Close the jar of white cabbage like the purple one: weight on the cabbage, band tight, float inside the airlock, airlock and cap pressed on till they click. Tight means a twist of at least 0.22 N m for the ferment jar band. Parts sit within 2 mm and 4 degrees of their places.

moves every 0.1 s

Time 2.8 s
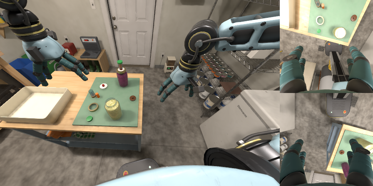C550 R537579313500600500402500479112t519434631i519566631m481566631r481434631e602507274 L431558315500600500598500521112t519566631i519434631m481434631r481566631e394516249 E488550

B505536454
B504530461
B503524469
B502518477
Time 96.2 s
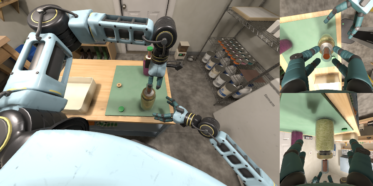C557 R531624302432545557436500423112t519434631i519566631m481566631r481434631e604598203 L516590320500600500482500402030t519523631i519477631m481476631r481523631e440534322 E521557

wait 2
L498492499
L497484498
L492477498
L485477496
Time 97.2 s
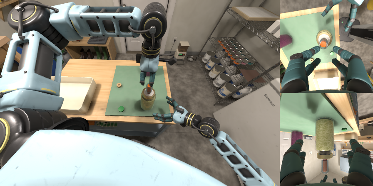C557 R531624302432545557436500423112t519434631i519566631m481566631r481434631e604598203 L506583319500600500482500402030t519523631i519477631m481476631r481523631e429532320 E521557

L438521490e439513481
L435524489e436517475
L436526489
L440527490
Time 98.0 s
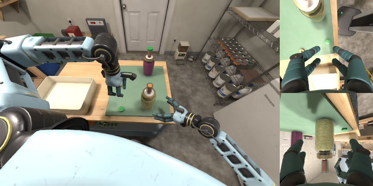C557 R531624302432545557436500423112t519434631i519566631m481566631r481434631e605598203 L472599314501600500482500402030t519523631i519477631m481476631r481523631e396544303 E521557

L479550495
L486555496
L493561497
L497566498
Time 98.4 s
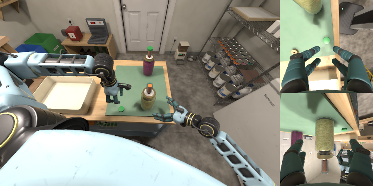C557 R531624302432545557436500423112t519434631i519566631m481566631r481434631e605598203 L467616313500600499482499402030t519523631i519477631m481476631r481523631e392550299 E521557

L499566498e509515510
L499562498e510513511
L500551498e511511511
L500539499e509509509
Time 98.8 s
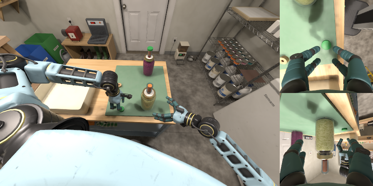C557 R531624302432545557436500424112t519434631i519566631m481566631r481434631e604598203 L466636312500600499482499402030t519523631i519477631m481476631r481523631e395555303 E521557

L500524499
hold
hold
hold
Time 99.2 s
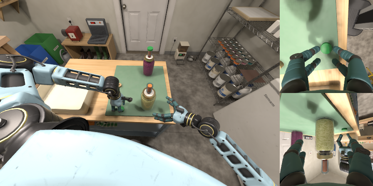C557 R531624302432545557436500423112t519434631i519566631m481566631r481434631e604598203 L466642312500600500482500402030t519523631i519477631m481477631r481523631e397556304 E521557

hold
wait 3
L501506499t500506500i500494500m500494500r500506500
L501513499t500507500i500493500m500493500r500507500
L501520499
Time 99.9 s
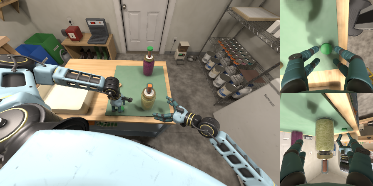C557 R531624302432545557436500423112t519434631i519566631m481566631r481434631e604598203 L467643313500600500482500402039t519528631i519473631m481473631r481527631e397557304 E521557

L501522499
L501521499
L500517498i500499500
L500512499
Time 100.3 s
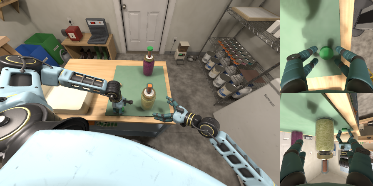C557 R531624302432545557436500423112t519434631i519566631m481566631r481434631e604598203 L467650312500600500482500402044t519530631i519470631m481470631r481530631e400559306 E521557

hold
hold
L500500499
hold
hold
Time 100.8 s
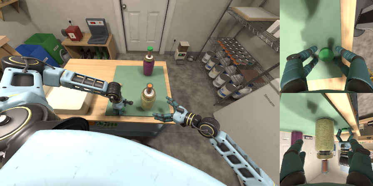C557 R531624302432545557436500423112t519434631i519566631m481566631r481434631e604598203 L467652312500600500482500402044t519530631i519470631m481470631r481530631e400560306 E521557

hold
Lt500488500i500512500m500512500r500489500
hold
Lt500488500i500512500m500512500r500488500
Li500505500m500506500r500496500
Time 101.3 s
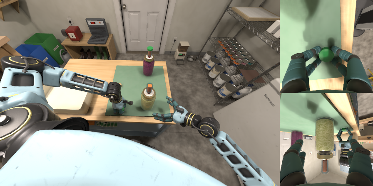C557 R531624302432545557436500423112t519434631i519566631m481566631r481434631e604598203 L467652312500600500482500402023t519519632i519480631m481480632r481521631e400560306 E521557

Lt500498500i500501500m500502500r500500501
Lt500496498i500506498m500507497r500495498
Lt500493497i500511496m500512495r500489496
Lt500492497i500512496m500513495r500488496
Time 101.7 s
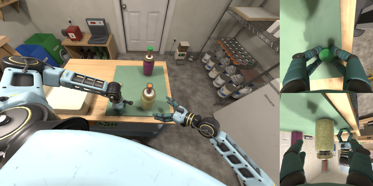C557 R531624302432545557436500423112t519434631i519566631m481566631r481434631e604598203 L467652312500600500482500402018t519517631i519482631m481481631r481519631e400560306 E521557

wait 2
Lr500489496
Lm500512496
L500495499r500488496
L500488499
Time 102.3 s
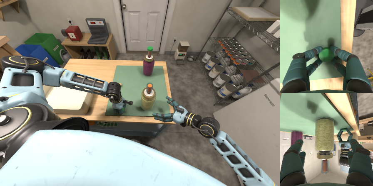C557 R531624302432545557436500423112t519434631i519566631m481566631r481434631e604598203 L467651312500600500482500402017t520516631i519483631m481482631r481519630e400560306 E521557

L500476499t499493497i500511496m500513496
L500462499
L500447499
L500435499
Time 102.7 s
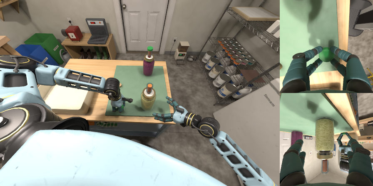C557 R531624302432545557436500423112t519434631i519566631m481566631r481434631e604598203 L467644312500600500482500402017t519516630i519483631m481482631r481519630e397557304 E521557

L500428499
L500425499
L502427500
L505432500e500480499
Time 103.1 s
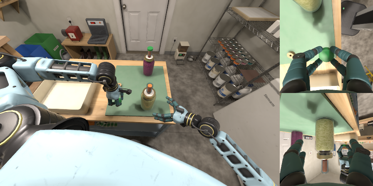C557 R531624302432545557436500423112t519434631i519566631m481566631r481434631e604598203 L467619313501600500483500402017t519516630i519483631m481482631r481519630e393551300 E521557

L511438501e508480508
L519442502e518477517
L529448504e527476525
L539453506
